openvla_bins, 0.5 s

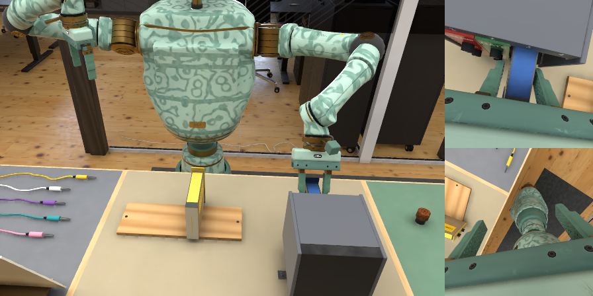R -396 -229 1040, -2 83 56, -61 -45 65, 110. L 225 124 900, -4 100 8, -100 -4 4, 45. Base. Camera 757, 1 -83 -56

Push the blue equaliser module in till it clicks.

128 128 128 128 128 128 255 130 103 145 128 128 128 111 128 128 128
